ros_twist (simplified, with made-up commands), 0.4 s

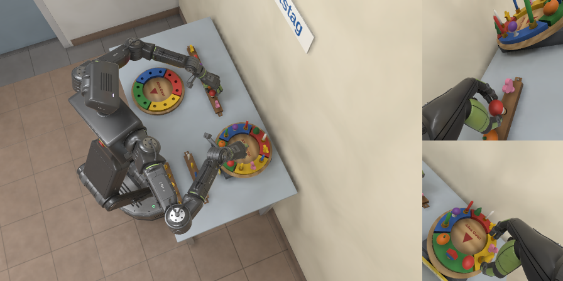R 352 -431 234, 5 -1 -100, 99 -15 5, 60, tips 15 9 125, 24 84 126, 6 84 125, -10 40 66, -21 39 60. L 549 -63 71, 2 -4 -100, -51 86 -5, 31, tips 15 -23 124, 24 -69 125, 6 -69 126, -10 -40 62, -21 -39 56. Base. Camera -72 -722 1712, 24 26 -93, 74 -67 1

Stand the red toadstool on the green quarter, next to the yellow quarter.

right_twist: {linear: {x: 0.000, y: 0.000, z: 0.000}, angular: {x: 0.00, y: 0.00, z: 0.00}}
right_gripper: {position: 0.060}
right_thumb: {thumb_x: 0.000, thumb_y: 0.000, thumb_z: 0.000}
right_index: {index_x: 0.000, index_y: 0.000, index_z: 0.000}
right_middle: {middle_x: 0.000, middle_y: 0.000, middle_z: 0.000}
right_ring: {ring_x: 0.000, ring_y: 0.000, ring_z: 0.000}
right_little: {little_x: 0.000, little_y: 0.000, little_z: 0.000}
left_twist: {linear: {x: -0.089, y: 0.061, z: 0.125}, angular: {x: 0.00, y: 0.02, z: -0.29}}
left_gripper: {position: 0.016}
left_thumb: {thumb_x: 0.000, thumb_y: 0.000, thumb_z: 0.000}
left_index: {index_x: 0.000, index_y: 0.000, index_z: 0.000}
left_middle: {middle_x: 0.000, middle_y: 0.000, middle_z: 0.000}
left_ring: {ring_x: 0.001, ring_y: -0.002, ring_z: -0.010}
left_little: {little_x: -0.002, little_y: -0.003, little_z: -0.006}
cmd_vel: {linear: {x: 0.000, y: 0.000}, angular: {z: 0.000}}
